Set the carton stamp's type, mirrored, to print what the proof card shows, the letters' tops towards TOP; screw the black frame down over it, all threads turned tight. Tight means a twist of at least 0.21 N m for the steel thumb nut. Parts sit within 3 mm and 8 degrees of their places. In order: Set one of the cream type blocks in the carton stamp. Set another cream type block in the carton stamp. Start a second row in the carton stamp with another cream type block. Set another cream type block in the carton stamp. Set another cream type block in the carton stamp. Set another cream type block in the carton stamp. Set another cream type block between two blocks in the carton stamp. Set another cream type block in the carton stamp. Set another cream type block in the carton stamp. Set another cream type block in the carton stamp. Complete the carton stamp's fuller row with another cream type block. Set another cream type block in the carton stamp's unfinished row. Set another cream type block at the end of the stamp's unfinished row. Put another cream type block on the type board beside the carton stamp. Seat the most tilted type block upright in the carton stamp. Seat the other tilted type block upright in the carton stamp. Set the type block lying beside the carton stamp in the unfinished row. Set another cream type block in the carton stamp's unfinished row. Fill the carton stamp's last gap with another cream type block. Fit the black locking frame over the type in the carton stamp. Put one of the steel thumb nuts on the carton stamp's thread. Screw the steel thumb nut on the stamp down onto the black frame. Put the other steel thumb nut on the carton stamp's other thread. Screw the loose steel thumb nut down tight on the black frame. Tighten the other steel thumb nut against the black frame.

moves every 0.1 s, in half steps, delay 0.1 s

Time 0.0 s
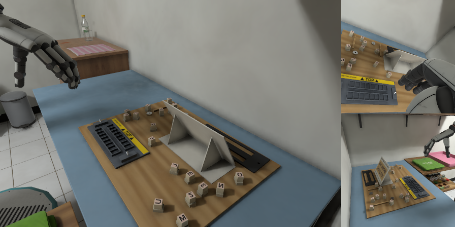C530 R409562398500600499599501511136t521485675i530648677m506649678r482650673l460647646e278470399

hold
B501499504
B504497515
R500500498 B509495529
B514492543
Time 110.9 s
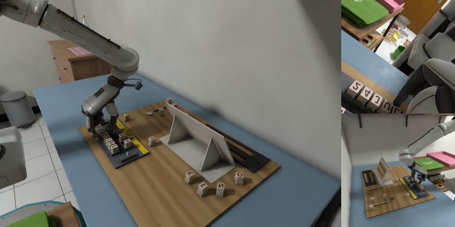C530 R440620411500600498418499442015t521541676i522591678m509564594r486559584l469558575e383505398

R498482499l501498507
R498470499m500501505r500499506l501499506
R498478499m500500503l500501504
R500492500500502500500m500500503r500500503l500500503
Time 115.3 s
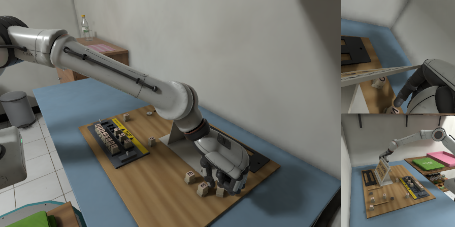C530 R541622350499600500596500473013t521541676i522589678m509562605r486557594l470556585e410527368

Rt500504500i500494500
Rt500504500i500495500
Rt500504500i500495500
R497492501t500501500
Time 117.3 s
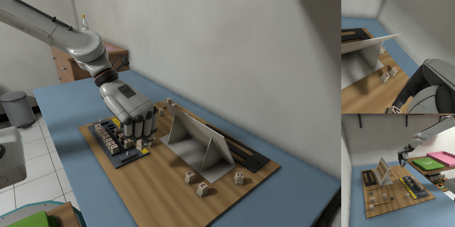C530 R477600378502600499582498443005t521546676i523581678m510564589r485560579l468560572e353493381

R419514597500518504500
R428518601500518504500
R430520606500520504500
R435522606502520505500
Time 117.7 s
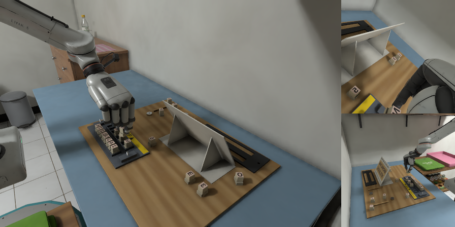C530 R461602399503600498573497431005t521546676i523581678m510564589r485560579l468560572e348492383

R436524608502518505500
R438522603502516505500
R441520595502516505500
R456522573503514503500
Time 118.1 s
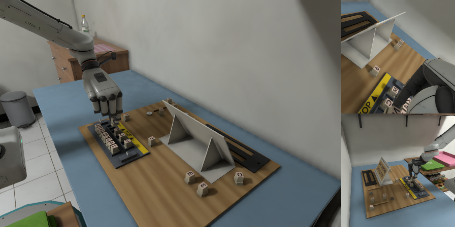C530 R448607422502600498562497422005t521546676i523581678m510564589r485560579l468560572e352493389

R474524545503508503500
R488518521
R496506505
R498500499501500503500
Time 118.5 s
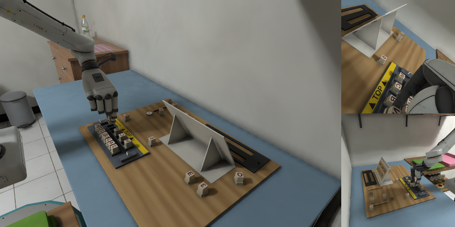C530 R444611428501600499560498420005t521546676i523581678m510564589r485560579l468560572e354494392

hold
hold
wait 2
R500500500
hold
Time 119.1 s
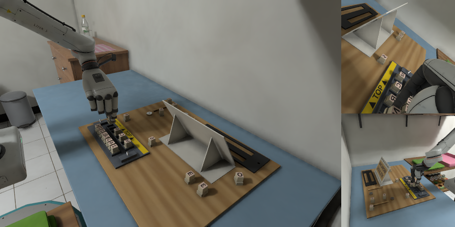C530 R444611428501600499559499420005t521546676i523581678m510564589r485560579l468560572e355494393

R500500500
hold
hold
R499514497500504500500t502513497i502489497r500501500
R500530496500508500500
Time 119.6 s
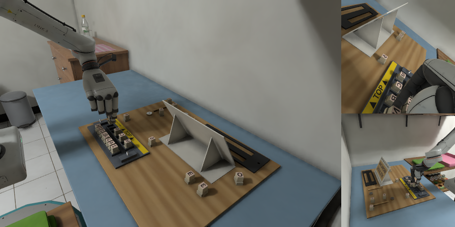C530 R444611428501600499559499419005t521546676i523581678m510564589r485560579l468560572e355494393

R500534496
R500530496
R499522497
R499516497
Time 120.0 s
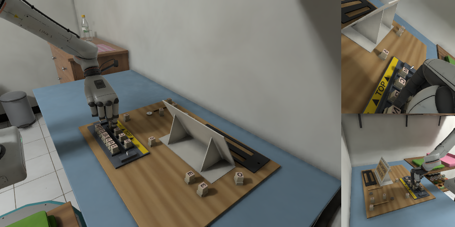C530 R444618428500600499557499418004t522547676i523582678m510564589r486561579l468560572e359495396

R499512497
R499510497
R501504498
hold
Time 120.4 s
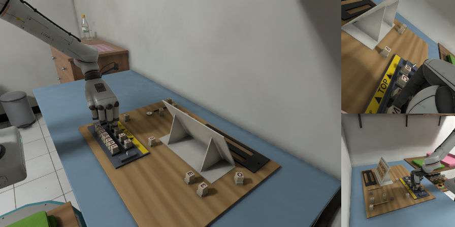C530 R444620428501600499557499418005t522547677i523582678m510564589r486561579l468560572e359496397

hold
Rt502509497i501491497
Rt500503499i500497499
Rt500499500i500501500
R499502497i500502500
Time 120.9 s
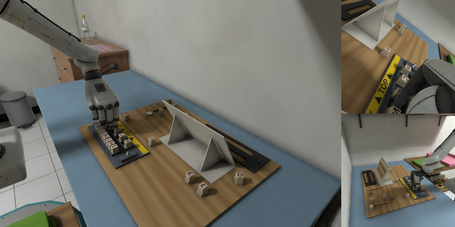C530 R444620428501600499557499418006t521545676i523582678m510564589r486561579l468560572e359496397

Rt500499500i500503500
Rt500498500i500503500
Rt500496500i499506500m500499502r500499502l500499502
Rt500496500i498508500m500500503
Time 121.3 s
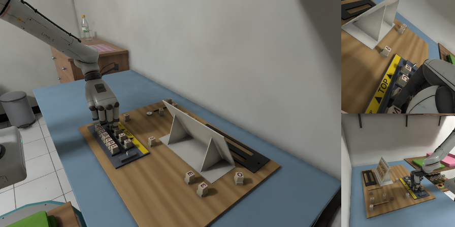C530 R444621428501600499557499418009t521543677i523584678m510564589r486561579l468560572e359496397

Rt500499500i498509500m499499510r500497508l501497507
Rt500502500i498508501m499499506r500498506l502496506
R500500496i498507501m499499510l501498507
R500488496i499506501m500500508r500500503l500500504
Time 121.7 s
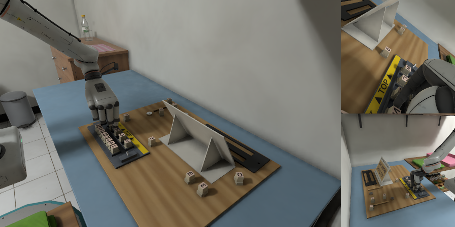C530 R444620428501600499557498418012t521542677i522589678m509562597r486558587l469556579e359496397

R499474497i499503501r500500503l500501504
R498476499i500497500r500500503
R498490499i501495500r500500503l501500502
Rr500500503
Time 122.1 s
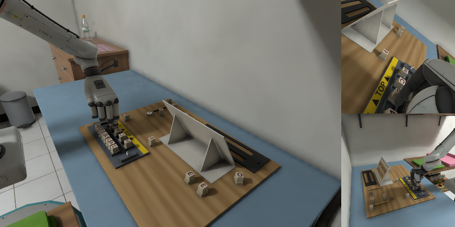C530 R444617428501600499557499418013t521543677i521593679m509562605r486558590l469556583e358495395

Rm499500501l501499501
R502496501t500498500i499502500m500500501r500499502
R508484507500496500500t500492500i499508500
R517474517500490500500t500491500i500509500m499500500
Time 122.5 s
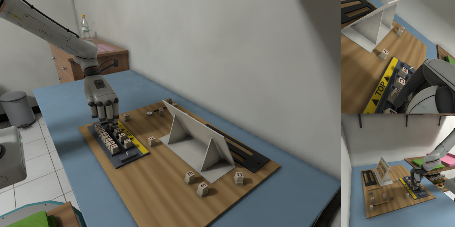C530 R444616428501600499557499418013t521542677i522591679m509562605r486557593l470555585e358495395

R536480540500476500500m499500500
R555494562500464500500
R569500576500456500500
R575500583503452499500
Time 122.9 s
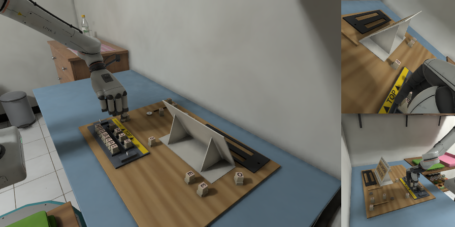C530 R453613439500600498573499431025t521534677i522599679m508562606r486557594l470555585e362497399

R578498586503448497500i499500499m501500500
R578498586503448497500
R578498586503450497500
R580498587503450497500
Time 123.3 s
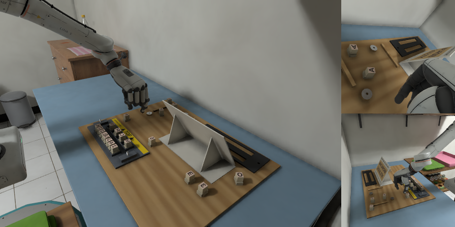C530 R470613458500600498593500463026t521534677i522599678m509562606r486557594l470555585e371502407

R576498586503450497500
R578496586503448497500
R579496585505450498500
R577496582505452498500
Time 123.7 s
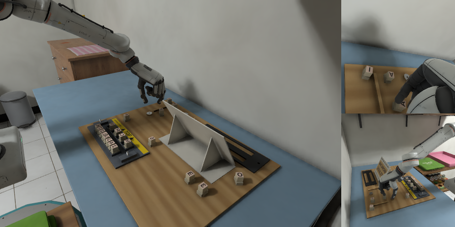C530 R487613477499600497600501501026t521534677i522599678m509562606r486557594l470555585e383511413

R573498578505454498500
R561498565505462498500
R541508542506474496500
R523516524504486495500
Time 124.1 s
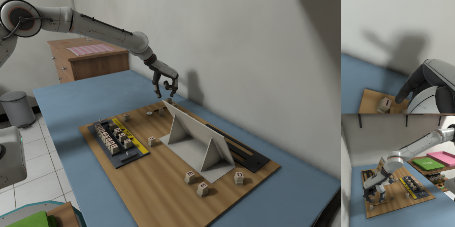C530 R501614493499600498595502532026t521534677i522599678m509562606r486557594l470555585e394522419

R510514508503494497500
hold
hold
hold
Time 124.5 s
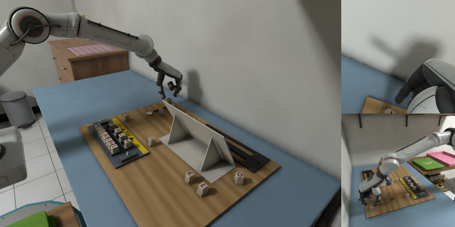C530 R503616495500600499593500536026t521534677i522599678m509562606r486557594l470555585e395524419

R498508499t500506500i500497500
R498516499
R499524497i500496500
R499522497t500504500i500496500
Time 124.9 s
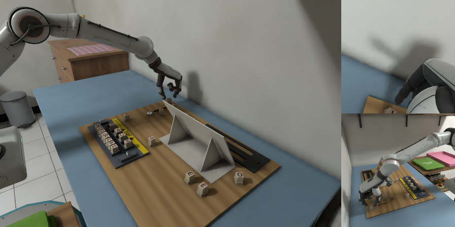C530 R503619496500600499593500536019t521539677i522597678m509562606r486557594l470555585e395525420

R499516497t500504500
R498508499t500504500i500496500
Rt500504500i500496500
Rt500504500i500496500
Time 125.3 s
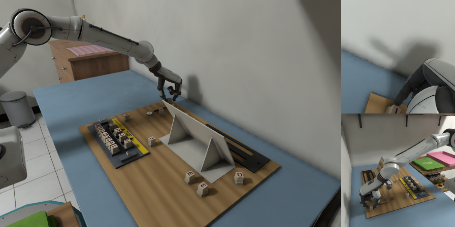C530 R503622496500600499593500536013t522543677i522593678m509562606r486557594l470555585e396525420

Rt500504500i500496500
R499496497t500504500i500496500
R499492497t500504500i500496500
R499486497t499505500i500496500
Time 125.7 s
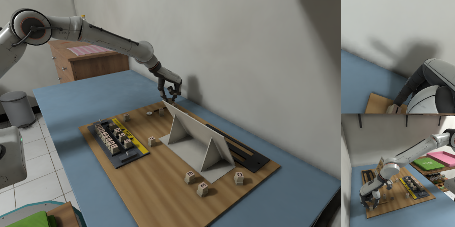C530 R503622495500600499593500536006t522548677i522588678m509562606r486557594l470555585e396525420

R497470497t500503499i500497499
R492452493t501507498i501493498m500500497r500501497l500501497
R475442475500498500500t502511496i502489496m500499495r500500496l501501496
R454444454500494500500t501512496i502489496r500500496
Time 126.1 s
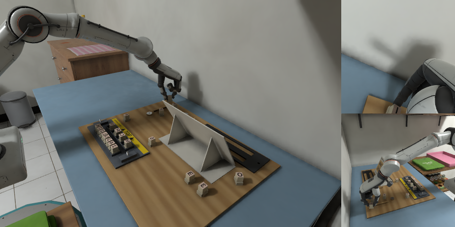C530 R502615494500600499593500536004t521549677i522587678m509562604r486557592l470556583e392520417

R436462434500492500500t501512496i502488496m500500495r500500496l501501496
R423486422502490501500m500500495r500500496
R415500415499490502500r500501496l501501497
R415498415499490502500i501488497m500500496r500501496l500501497
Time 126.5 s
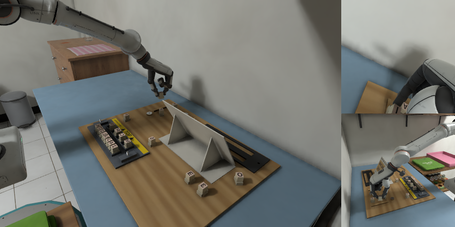C530 R487609480502600501591498542003t522550676i522587677m509562598r486557587l470557578e378505405

R413500414499490504500m500500496r500501496l500501497
R413500414499490504500
R414500417499488504500m500500496r499501496l500501497
R414500417499488504500
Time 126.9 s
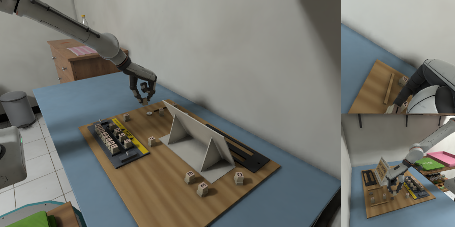C530 R469609462502600501587498549003t522550676i522587678m510562593r486558583l470558575e362495392

R417500416499490504500m500501497r499502498l500501498
R415500415499490504500
R419500421499490504500m499502498r500502499
R425502428499490504500
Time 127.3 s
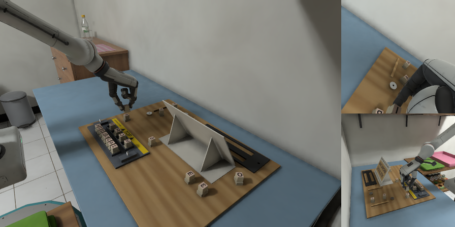C530 R450609444501600501583498556004t522550676i522587678m510563590r485560580l469559573e343492381

R448508447497492503500
R467516468
R486514486499498504500
hold
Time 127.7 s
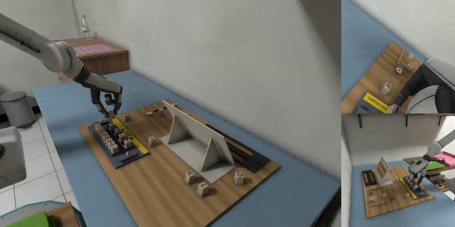C530 R440611434501600500580499559005t522550676i522587678m509564589r486561580l469559573e336492377

hold
hold
R500516496
R498530493500502500500
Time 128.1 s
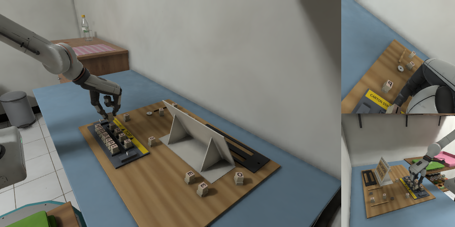C530 R440612434500600500580500560005t522550676i522587678m509564589r486561580l469559573e337492378

R500534496
R498528499
R498522499
R499518497
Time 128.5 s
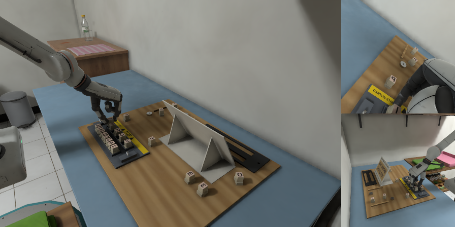C530 R440619433500600500581500559005t522550676i522587678m509564589r486561580l469559573e341492379

R501514498
R501510498
hold
hold
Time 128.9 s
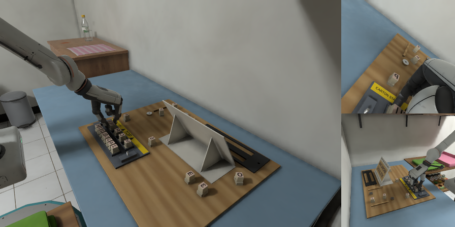C530 R440621433500600500581500559005t522549676i522586678m509564589r486561580l469559573e342492380

Rt500509498i501492498
Rt500503499i500497499
Rt500499500i500501500
Rt500499500i500501500
Rt500498500i500502500
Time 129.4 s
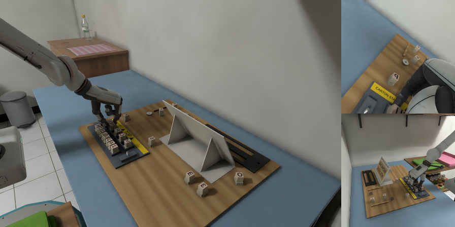C530 R440621433500600500581500559007t522547676i522587678m509564589r486561580l469559573e342492380

Rt500498500i500502500
Rt500497500i499503500
Rm500500501r500500501l500500501
Rt500497500i500501500m500500503r500498506l500500504
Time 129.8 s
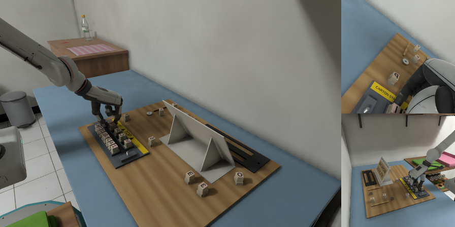C530 R440621433500600500581500559011t522545677i522590678m509564589r486561580l469559573e343492380

Rm500498510r500498505l501497507
R500496500m500499506r500498509l501498504
R500482500m500496507l501497505
R500470500m500498505r500499506l501498504
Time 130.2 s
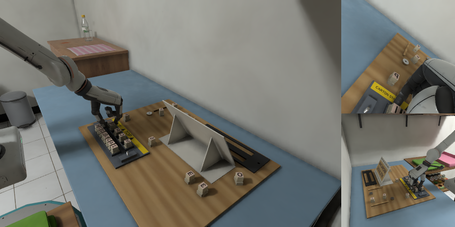C530 R440621433500600500581500559013t522543676i522591678m509562596r486558588l469557579e341492380

R499478497m500498505
R499492497m500500503r500500503l501500503
Ri499500500m500501503r500500502
hold
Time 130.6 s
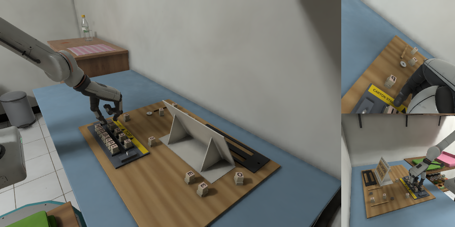C530 R440617433500600500581500559011t522543676i522591678m509560602r486557593l470555583e339492379

R502498501t500496500i500503500m500501502l500500501
R512486509t500491500i500508500m500501502
R527476519500502500500
R556480537500504500500m500501502
